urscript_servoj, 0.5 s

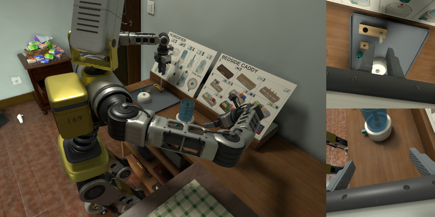R joints 84 46 -95 73 -44 71 95, 507 -165 147, -12 72 -69, 99 16 0, 110. L joints 90 54 -90 78 90 -90 32, 514 349 154, 0 0 -100, 14 -99 0, 24. Torso joints 387. Base. Camera -99 -660 759, 43 67 -60, 87 -50 6
servoj([1.4739, 0.8086, -1.6515, 1.2700, -0.7670, 1.2414, 1.6597]) # right
rq_move(1) # right
servoj([1.5709, 0.9358, -1.5648, 1.3602, 1.5690, -1.5722, 0.5645]) # left
rq_move(199) # left
set_torso([0.387])
set_base([0.000, 0.000, 0.0000])

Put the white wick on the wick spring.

servoj([1.5060, 0.9201, -1.5728, 1.3402, 1.5463, -1.5118, 0.5622]) # left
set_base([0.000, 0.000, -0.0003])
